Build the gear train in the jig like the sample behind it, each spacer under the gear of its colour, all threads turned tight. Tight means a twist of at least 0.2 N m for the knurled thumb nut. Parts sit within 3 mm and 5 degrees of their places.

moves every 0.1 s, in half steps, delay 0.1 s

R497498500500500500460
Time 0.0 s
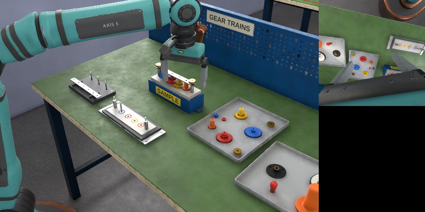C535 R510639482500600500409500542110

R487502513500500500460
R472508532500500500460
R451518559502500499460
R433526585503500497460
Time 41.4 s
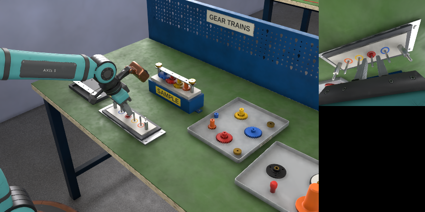C535 R460697532529593521442500581026

R548434489500504500503
R584448479500508500500
R614460475500512500500
R638474468500516500500
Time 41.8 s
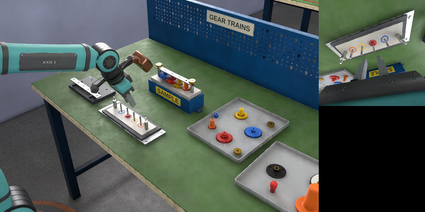C535 R465687531530593521443500582029

R649484467500518500500
R654492466500518500500
R655496464499518498500
R655498464499520498500
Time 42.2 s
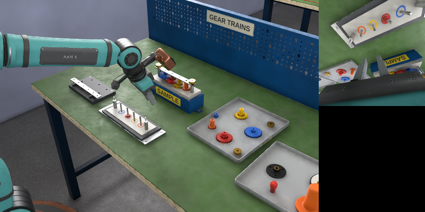C535 R486684527531593518450499587029

R655500464499520498500
R654502466499520498500
R652508464499520498500
R650518464499520498500
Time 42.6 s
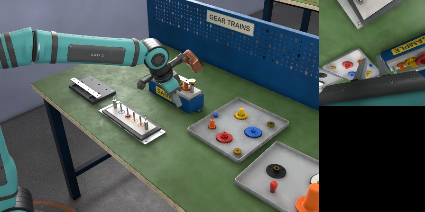C535 R509684522532594515459500591029

R642530467500518500500
R620544473500514500500
R594556479500510500500
R560566484
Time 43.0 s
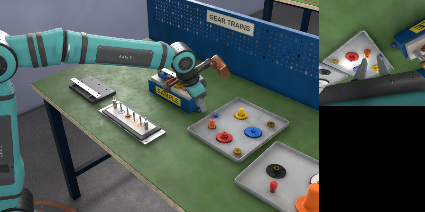C535 R531688517533594512468500595029

R532568492
R512560495
R503546497
R499530498
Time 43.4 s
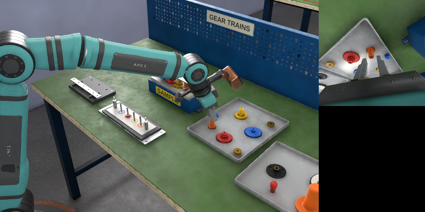C535 R539698516533594511470500595029

R499518498
hold
hold
hold
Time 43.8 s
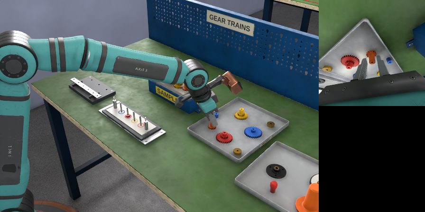C535 R539702516533594511470500595029

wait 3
R497496500
hold
hold
R497496500500500500471
hold
hold
R497496500
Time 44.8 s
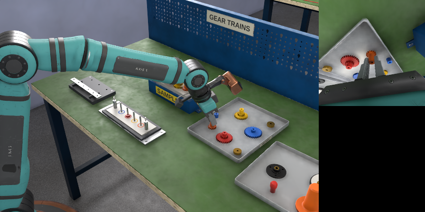C535 R539702516533594511470500595015

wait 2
R497470500
R494444499500502497500
R483412498500506497500
R466394500500510500500
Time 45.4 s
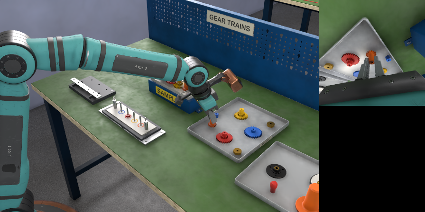C535 R539698516534594511470500596015

R438394500500516500500
R410404502500522500500
R379428502500526500500
R358448501500528500500
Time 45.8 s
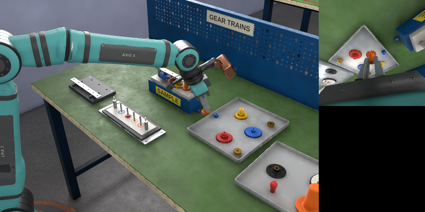C535 R531683516535593508478500598015

R345468502500530500500
R338484502500530500500
R335494502501532502500
R335500502500532503500
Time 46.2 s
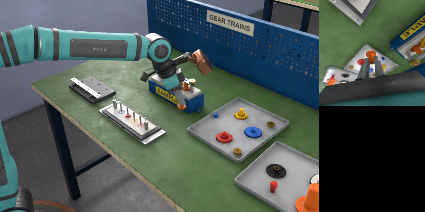C535 R508679516536593503494500600015

R338504502500530503500
R345510502500528503500
R364516502501522502500
R389522501
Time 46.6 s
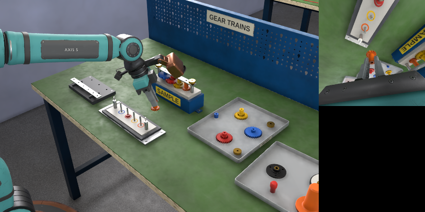C535 R485680517535594497509500600015

R428526501500508500500
R459528501
R482522500
R492516499
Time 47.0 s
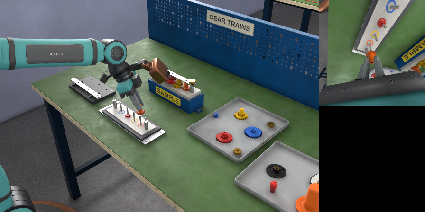C535 R473684517535594495514500599015

hold
hold
hold
hold
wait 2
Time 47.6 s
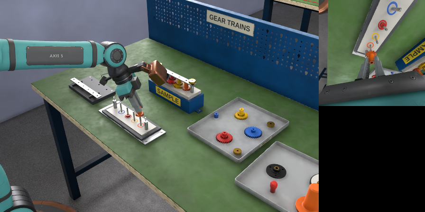C535 R473686517535594495514500599015

hold
hold
R499498498
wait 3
R500500500
R500504500
R500508500
R499512498
R499512498
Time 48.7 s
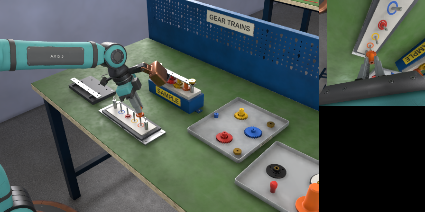C535 R473686517535594495514500599015

R497514497
R499514498
R499514498
R499514498
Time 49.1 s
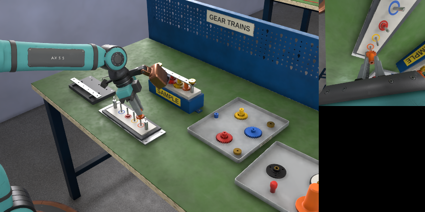C535 R473689517535594495514500599015

R499514498
R499514498
R497514500
R497514500
